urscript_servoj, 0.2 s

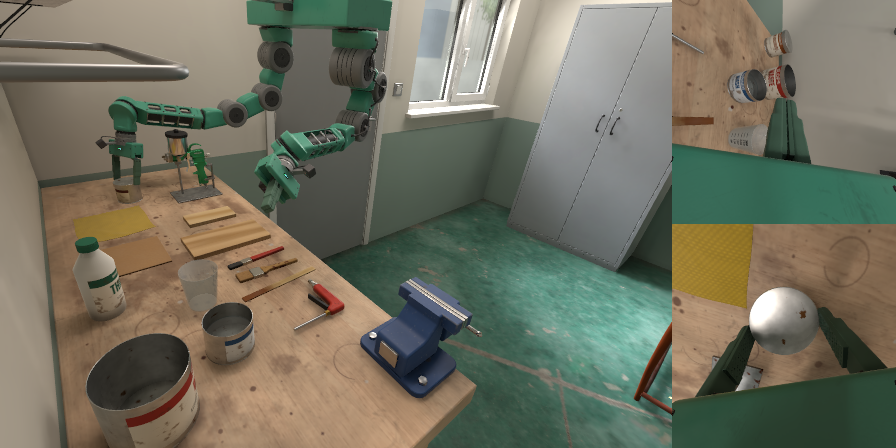R joints 4 16 40 44 153 107 112, 624 -251 76, 20 11 -97, 49 -87 0, 84. L joints 21 -66 95 66 126 38 96, 482 519 230, 68 67 -31, 56 -19 81, 0. Torso joints 399. Base. Camera 810 1117 564, -59 -66 -47, -77 64 6
servoj([0.0733, 0.2839, 0.6914, 0.7621, 2.6699, 1.8756, 1.9631]) # right
rq_move(49) # right
servoj([0.3670, -1.1501, 1.6501, 1.1558, 2.1921, 0.6603, 1.6712]) # left
rq_move(255) # left
set_torso([0.399])
set_base([0.000, 0.000, 0.0000])

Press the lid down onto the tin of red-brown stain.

servoj([0.0735, 0.2837, 0.6807, 0.7615, 2.6789, 1.8587, 1.9702]) # right
rq_move(103) # right
